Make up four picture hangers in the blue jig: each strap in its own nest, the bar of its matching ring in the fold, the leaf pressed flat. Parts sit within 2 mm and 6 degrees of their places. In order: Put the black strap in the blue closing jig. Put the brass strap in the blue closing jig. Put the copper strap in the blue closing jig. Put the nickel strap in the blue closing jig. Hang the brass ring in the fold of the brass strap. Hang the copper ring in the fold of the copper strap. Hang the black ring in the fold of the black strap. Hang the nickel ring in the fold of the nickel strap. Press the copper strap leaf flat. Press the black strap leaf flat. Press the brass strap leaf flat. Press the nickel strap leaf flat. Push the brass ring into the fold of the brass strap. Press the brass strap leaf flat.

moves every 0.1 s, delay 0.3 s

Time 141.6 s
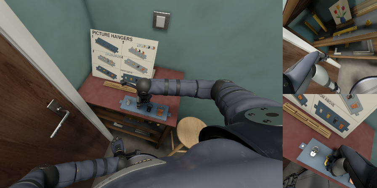C557 R495662336478590461528544586000t514536624i518546623m506544568r490542560l478541555e578600320 L467724288500600500536500407096t515512623i521394624m504394625r487393622l472396602e417623248 E478557

Rt501505499
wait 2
R499507498
R500508498t501504499
R500509498i500507503
R500510498t501504498
hold
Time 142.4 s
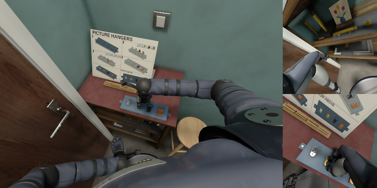C557 R496662337478590461528544586000t514536624i519545622m506544568r490542560l478541555e579600320 L467724288500600500536500407096t515512623i521394624m504394625r487393622l472396602e417623248 E479557

Ri499510504
Rt501509498i499506503m500500501r500499501
Rt501510498i499505503l501499501
Rt502511498m500500501
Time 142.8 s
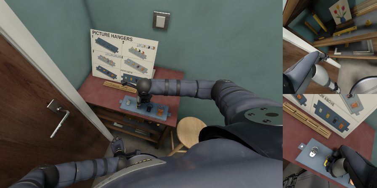C557 R496663337478590461528544586000t513534624i519543621m506544568r490542560l478541555e579601320 L467724288500600500536500407096t515512623i521394624m504394625r487393622l472396602e417623248 E479557

Rt502512497i499504502r500500501
Rt503513497i500503502
Rt503515496i500501501
R500507496t504516496m500500499r500500499l500501499
R499503496t504517496i500499500
R499498496t504517495r500501499
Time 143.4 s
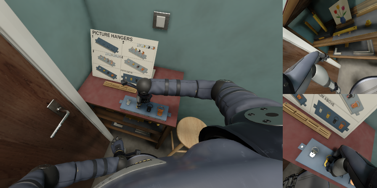C557 R496663337478590461528544586000t512535624i519542621m506544569r490541562l479540556e579601320 L467724288500600500536500407096t515512623i521394624m504394625r487393622l472396602e417623248 E479557

R499493497t503512496i499502500m500500501r500500501l500500501
R498488500t503502499i498508502m500499504r500500502l501499503e499494505
R494482504t503494500i498513501m500500505r500501503l500499504
R488480507t503493500i498512501m500500505r500500502l500499503
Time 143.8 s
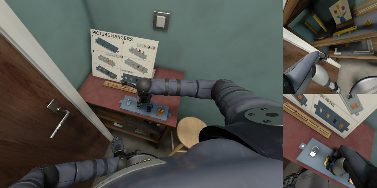C557 R496662336479589461528544585000t512538624i519546624m506544568r490541561l479540555e579600320 L467724288500600500536500407096t515512623i521394624m504394625r487393622l472396602e417623248 E479557

R479485511t501494501r500500502
R473492514m500500501
R472498514r500499501
R476501513r500499501
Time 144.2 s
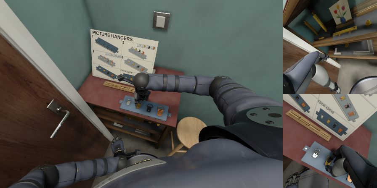C557 R492655338479590461528544585003t515534624i516559625m506544574r490541564l478539559e576598323 L467724288500600500536500407096t515512623i521394624m504394625r487393622l472396602e417623248 E478557

R485505508r500499501
R495508503
R500507500
hold
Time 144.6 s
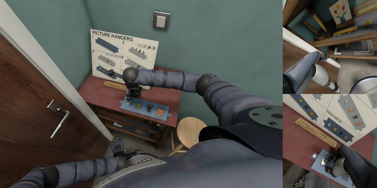C557 R481654344479589460528544585005t515532625i516561625m506544575r490540565l478539559e565599326 L467724288500600500536500407096t515512623i521394624m504394625r487393622l472396602e418623248 E479557

hold
Rt500505500i500497501
Rt500506500
Rt500506500i501495500
Rt500506500i501493500
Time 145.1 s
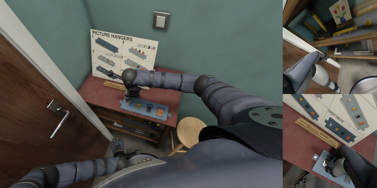C557 R481656344479589461528544585005t515532625i516561625m506544575r490540566l479539559e563600326 L467724288500600500536500407096t515512623i521394624m504394625r487393622l472396602e417623248 E478557

Rt500506500i501493500
Rt500503499i500496499
Rt500510497i501491497m500500499r500500499
Rt501511496i502490496m500500497r500500497l501500497
